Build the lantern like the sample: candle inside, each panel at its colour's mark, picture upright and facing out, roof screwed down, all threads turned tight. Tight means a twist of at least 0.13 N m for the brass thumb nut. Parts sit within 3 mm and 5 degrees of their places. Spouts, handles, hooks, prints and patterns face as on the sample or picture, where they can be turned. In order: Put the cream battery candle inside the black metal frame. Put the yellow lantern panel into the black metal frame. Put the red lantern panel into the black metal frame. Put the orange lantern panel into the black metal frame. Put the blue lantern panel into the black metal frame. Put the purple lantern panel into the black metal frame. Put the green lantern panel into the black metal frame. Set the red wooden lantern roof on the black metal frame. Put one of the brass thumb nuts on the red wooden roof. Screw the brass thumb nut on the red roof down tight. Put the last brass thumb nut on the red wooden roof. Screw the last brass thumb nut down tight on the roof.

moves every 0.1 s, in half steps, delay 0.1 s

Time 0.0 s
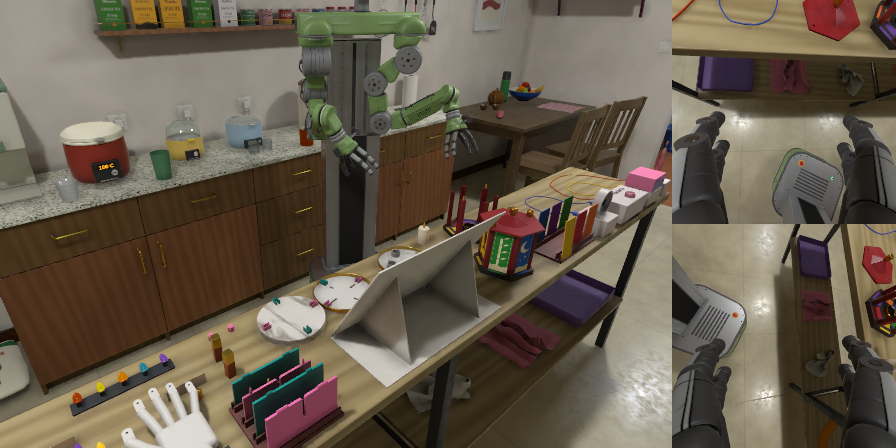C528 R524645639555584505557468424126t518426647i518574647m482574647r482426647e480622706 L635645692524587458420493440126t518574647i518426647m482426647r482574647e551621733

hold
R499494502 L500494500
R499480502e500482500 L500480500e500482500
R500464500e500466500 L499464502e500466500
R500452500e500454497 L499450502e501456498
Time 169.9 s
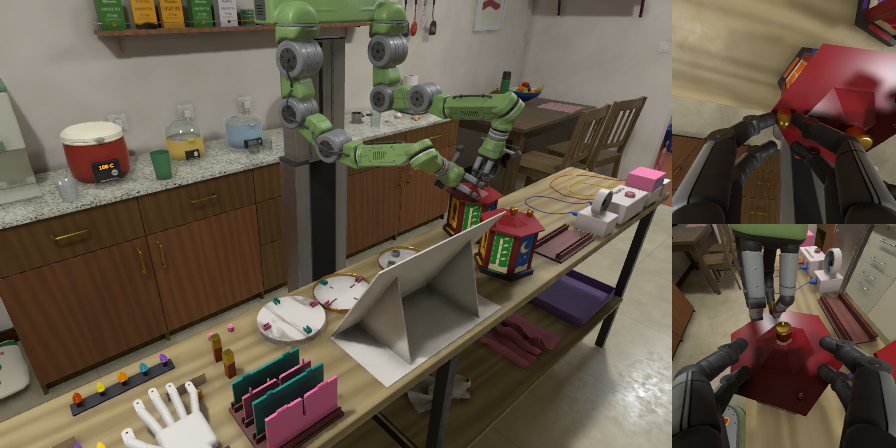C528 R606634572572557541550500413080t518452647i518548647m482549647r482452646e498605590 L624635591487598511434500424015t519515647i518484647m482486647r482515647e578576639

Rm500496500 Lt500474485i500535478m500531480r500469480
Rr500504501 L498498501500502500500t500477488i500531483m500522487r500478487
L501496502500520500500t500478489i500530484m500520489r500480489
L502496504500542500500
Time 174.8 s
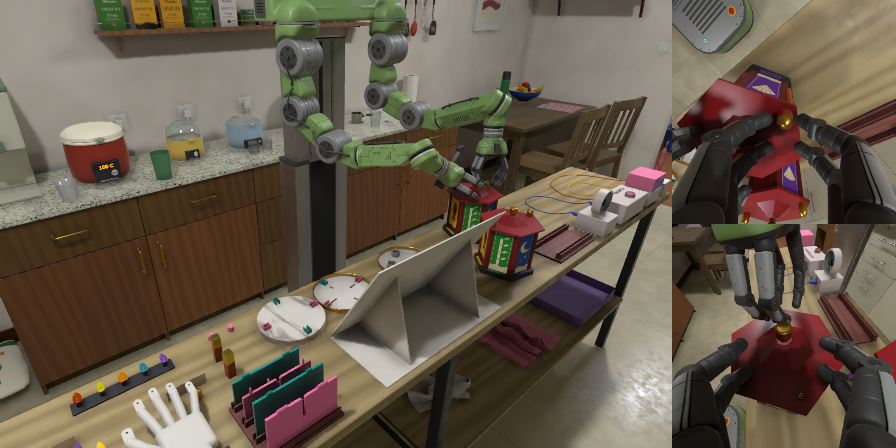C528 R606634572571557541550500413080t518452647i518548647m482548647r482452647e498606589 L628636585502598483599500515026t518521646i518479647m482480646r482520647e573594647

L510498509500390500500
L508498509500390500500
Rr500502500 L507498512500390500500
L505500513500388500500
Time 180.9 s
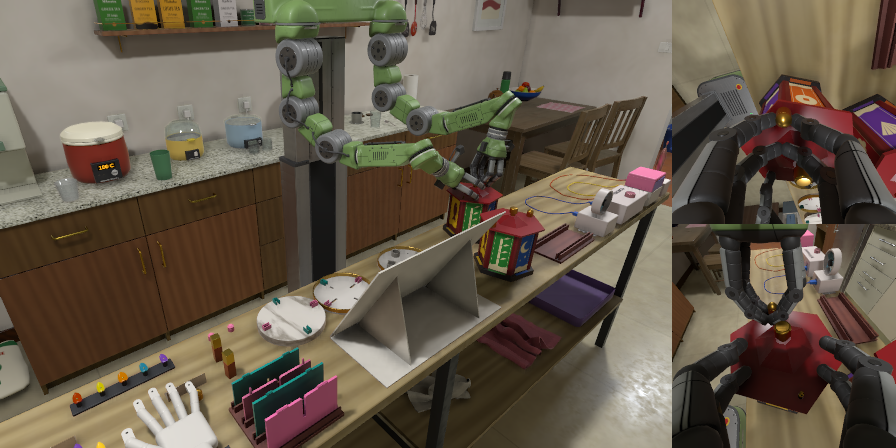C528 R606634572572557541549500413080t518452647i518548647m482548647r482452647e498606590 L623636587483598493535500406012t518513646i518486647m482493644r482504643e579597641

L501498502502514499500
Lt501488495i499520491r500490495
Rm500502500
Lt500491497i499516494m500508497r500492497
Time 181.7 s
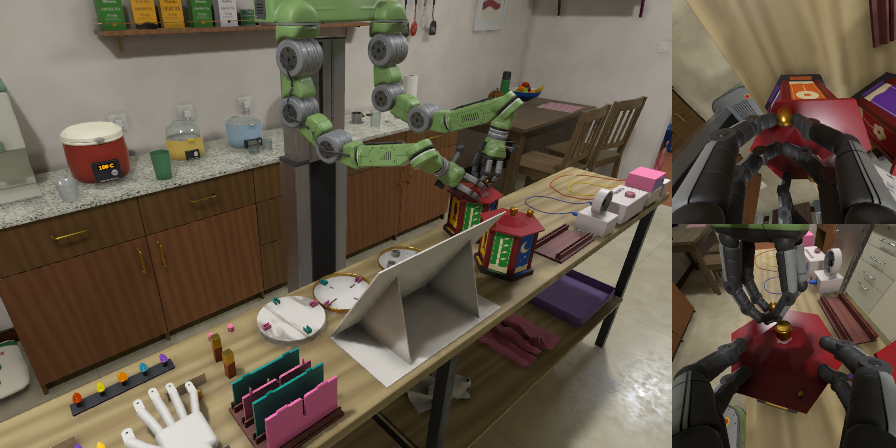C528 R607634572572557541550500413080t518452647i518548647m482548647r482452647e498606590 L623636588482598496520500402014t518515647i518485647m482492644r482505644e580595641

L501500497500464500500t500502500i500498500m500498500r500502500
L501500493500442500500t500505499i500495499m500494500r500508500
L505498491500416500500t500506499i500495500m500492502r500511502
L507498491502400499500t500503499m500492502r500511502
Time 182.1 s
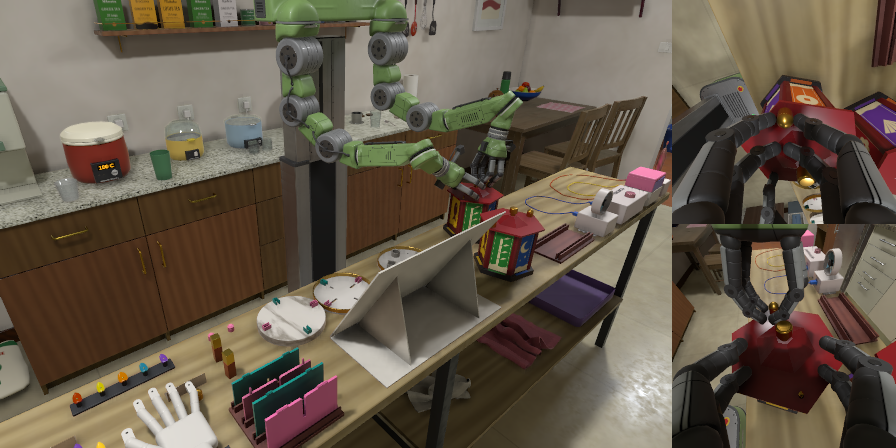C528 R607634572572557541550500413080t518452647i518548647m482549647r482452646e498605590 L624636587484598492543500410020t518518647i518482647m482489644r482508644e579594642

L509498492502392499500t500501500m500494502r500508502
L510500493500390500500m500496501
Rr500500501 L511500495499388498500r500503501
L510500498500388500500
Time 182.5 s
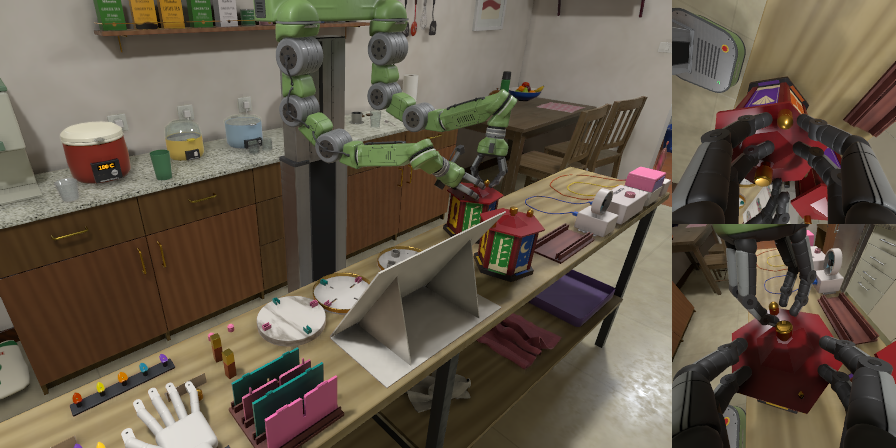C528 R607634572572557541550500413080t518452647i518548647m482549647r482452646e498605590 L626636585494598484594500465027t518521646i518479647m482481646r482519646e575595645

L512498502500390500500m500499500
L512498503500390500500
Rm500500501r500499500 L511498506500388500500
L508500509500388500500
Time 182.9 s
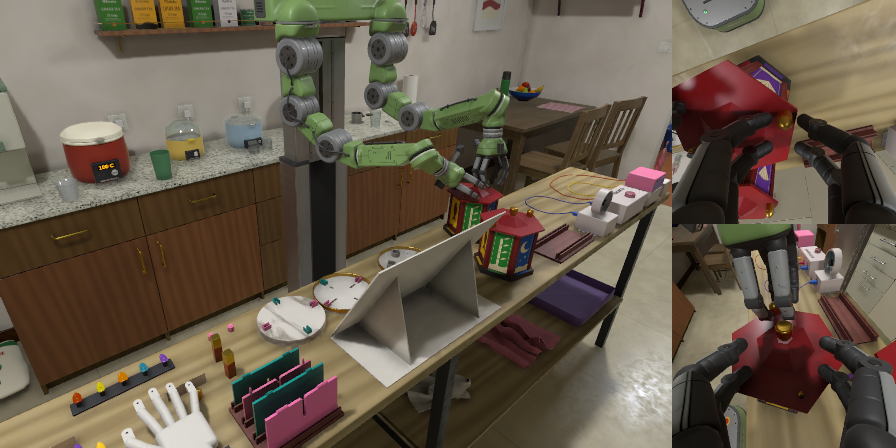C528 R606634572571557541550500413080t518452647i518548647m482549647r482452647e498605589 L629636585507599485590500543027t518521646i518479647m482479647r482521647e572595647

L507500512500388500500
L505500513500390500500
Rm500500499 L502498514500390500500
L500498515500388500500
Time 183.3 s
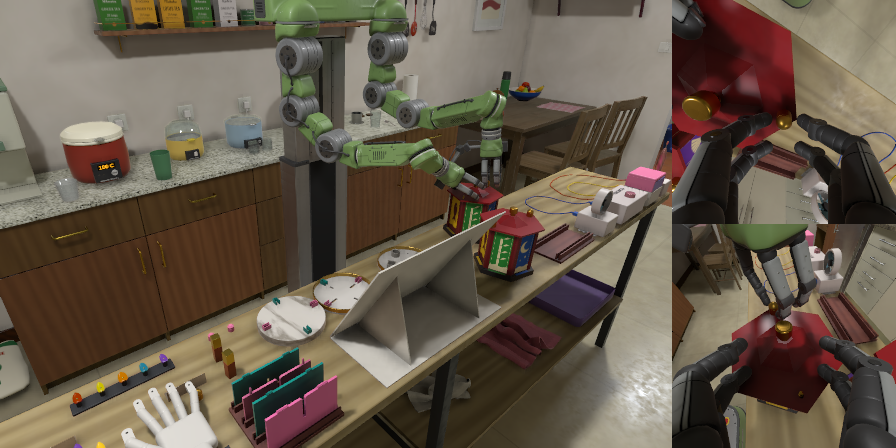C528 R606634572572557541550500413080t518452647i518548647m482548647r482452647e498605590 L632636588517599496521500598027t518521646i518479647m482479647r482521647e570590645

L497498514500388500500
L495498513500388500500
L490498513500388500500
L488500512500388500500
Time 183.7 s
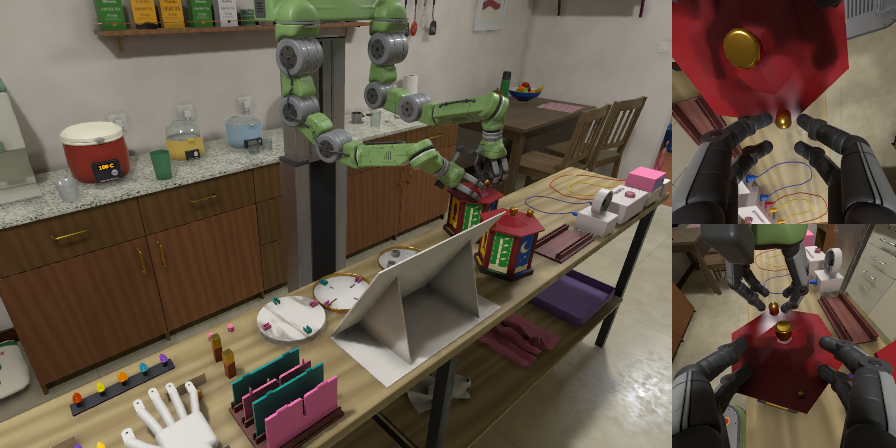C528 R607634572571557541550500413080t518452647i518548647m482548646r482452647e498605589 L631636591515599508452500588027t518521646i518479647m482479647r482521647e572585643

Rm500500501 L486500508500388500500
Re500504500 L485498506500388500500e518472486
L486498504500388500500e519488488
L486498502500388500500e518494490
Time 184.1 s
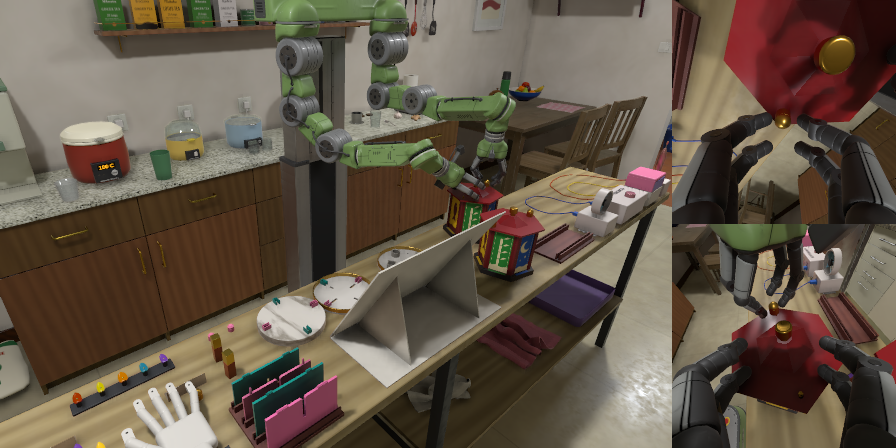C528 R606634572572557541550500413080t518452647i518548647m482548647r482452647e498605590 L629636593504599516403500526027t518521646i518479647m482479647r482521647e574578640

Re500502500 L486500497500390500500e517492493
L487498495500392500500e514496496
Re502506499 L488500497500410500500e511494500
L491500495500434500500e505496502
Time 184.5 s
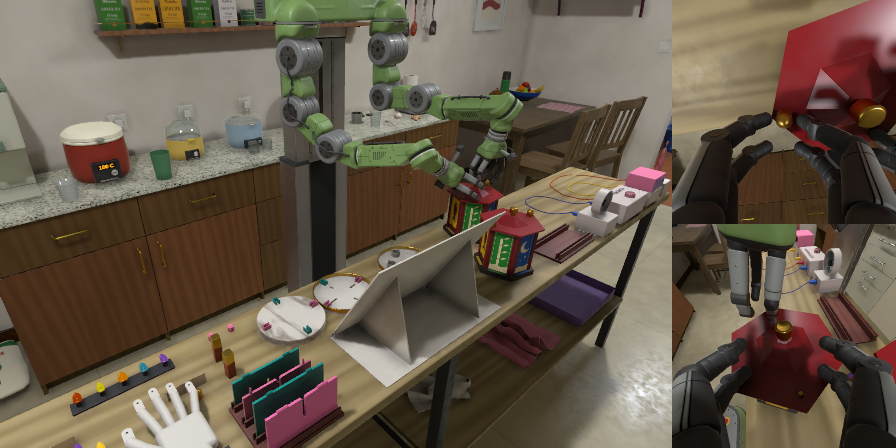C528 R606634572572557541550500413080t518452647i518548647m482548647r482452647e498606590 L625636592490599514419500441027t518521646i518479647m482479647r482521647e578576639

Rm500499500 L495498498500464500500e504498500
L497498499500486500500
hold
hold
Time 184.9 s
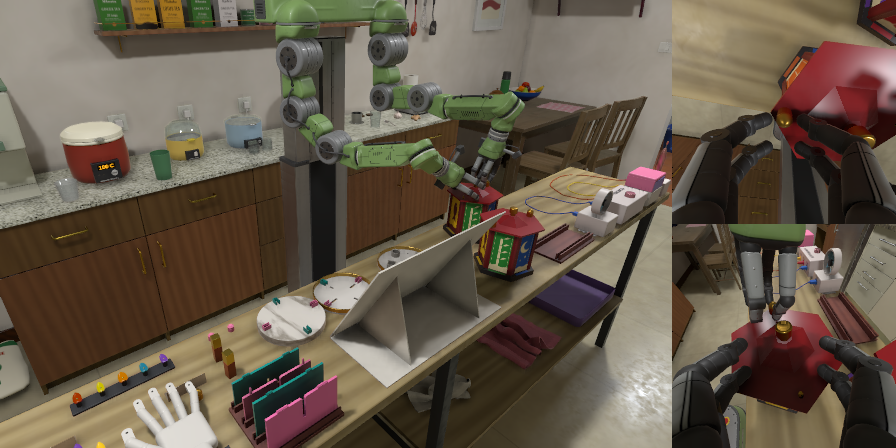C528 R606634572571557541550500413080t518452647i518548647m482548647r482452647e498606589 L624636592487598511435500424027t518521646i518479647m482479647r482521647e578576640

Lt500498500i500503500m500503500r500497500
Lt500495500i500505500m500505500r500495500
Li500506500m500505500r500495500
Lt500496500i500506500m500505500r500495500
Lt500496500i500505500m500505500r500495500
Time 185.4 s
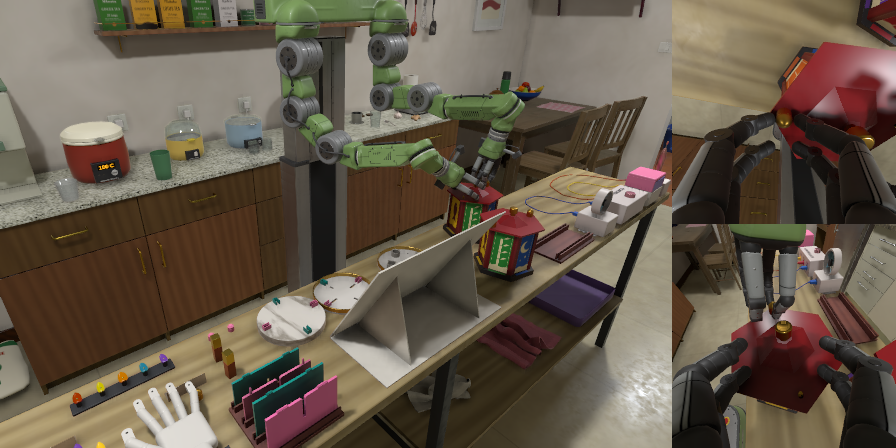C528 R606634572571557541550500413080t518452647i518548647m482548647r482452647e498606589 L624636592487598511435500424019t518517646i518483647m482483647r482517647e578576640

Rr500501500 Lt500498500i500502499m500501500r500499500
Lt500488495i500519491m500517492r500483492
Lt500477488i500534480m500531481r500469481
L498500501500504500500t501473485i500539475m500534478r500466478
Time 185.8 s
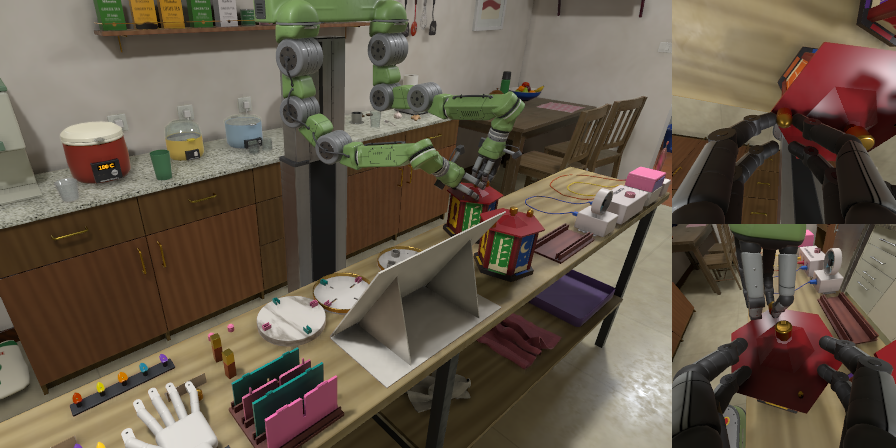C528 R606634572571557541550500413080t518452647i518548647m482548647r482452646e498606589 L624636592487598511435500424014t518515646i518485647m482490645r482510645e578576640

L501498502500520500500t501475486i500537477m500526483r500474483
L503496503500542500500t500475486m500527483r500473483
L508496503499572498500i500536479m500526484r500474484
L510496504499598498500t500478488i500533481m500523486r500477486
